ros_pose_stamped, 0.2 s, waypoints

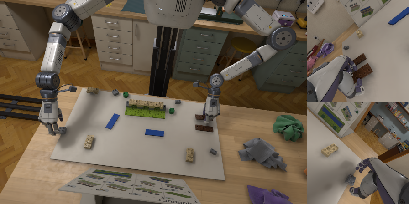R 618 -464 65, 0 0 -100, 99 14 0, 56, tips 15 11 124, 24 82 126, 6 82 125, -10 40 66, -22 39 59. L 435 260 20, 0 0 -100, -100 -3 0, 16, tips 17 -26 106, 17 -68 107, 6 -44 65, -10 -41 58, -21 -41 52. Base. Camera 1040 -44 851, -63 1 -78, -9 99 9
right_pose: {position: {x: 0.6185, y: -0.4640, z: 0.0650}, orientation: {x: -0.657, y: -0.754, z: 0.002, w: 0.001}}
right_gripper: {position: 0.0558}
right_thumb: {thumb_x: 0.0151, thumb_y: 0.0111, thumb_z: 0.1243}
right_index: {index_x: 0.0237, index_y: 0.0818, index_z: 0.1255}
right_middle: {middle_x: 0.0060, middle_y: 0.0820, middle_z: 0.1250}
right_ring: {ring_x: -0.0097, ring_y: 0.0401, ring_z: 0.0660}
right_little: {little_x: -0.0216, little_y: 0.0391, little_z: 0.0591}
left_pose: {position: {x: 0.4354, y: 0.2603, z: 0.0204}, orientation: {x: 0.717, y: -0.697, z: -0.001, w: 0.001}}
left_gripper: {position: 0.0157}
left_thumb: {thumb_x: 0.0171, thumb_y: -0.0255, thumb_z: 0.1064}
left_index: {index_x: 0.0171, index_y: -0.0680, index_z: 0.1074}
left_middle: {middle_x: 0.0061, middle_y: -0.0445, middle_z: 0.0646}
left_ring: {ring_x: -0.0096, ring_y: -0.0409, ring_z: 0.0582}
left_little: {little_x: -0.0213, little_y: -0.0411, little_z: 0.0525}
base: {forward: 0.0000, left: 0.0000, turn_left: 0.000}

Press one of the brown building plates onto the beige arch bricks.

right_pose: {position: {x: 0.6185, y: -0.4639, z: 0.0649}, orientation: {x: -0.657, y: -0.754, z: 0.002, w: 0.001}}
right_gripper: {position: 0.0563}
right_thumb: {thumb_x: 0.0152, thumb_y: 0.0104, thumb_z: 0.1244}
right_index: {index_x: 0.0237, index_y: 0.0823, index_z: 0.1255}
right_middle: {middle_x: 0.0060, middle_y: 0.0825, middle_z: 0.1249}
right_ring: {ring_x: -0.0097, ring_y: 0.0401, ring_z: 0.0661}
right_little: {little_x: -0.0212, little_y: 0.0385, little_z: 0.0583}
left_pose: {position: {x: 0.4359, y: 0.2606, z: 0.0347}, orientation: {x: 0.717, y: -0.697, z: -0.002, w: 0.001}}
left_gripper: {position: 0.0007}
left_thumb: {thumb_x: 0.0175, thumb_y: -0.0293, thumb_z: 0.1052}
left_index: {index_x: 0.0182, index_y: -0.0639, index_z: 0.1063}
left_middle: {middle_x: 0.0061, middle_y: -0.0446, middle_z: 0.0646}
left_ring: {ring_x: -0.0105, ring_y: -0.0417, ring_z: 0.0574}
left_little: {little_x: -0.0210, little_y: -0.0414, little_z: 0.0522}
base: {forward: 0.0000, left: 0.0001, turn_left: 0.000}
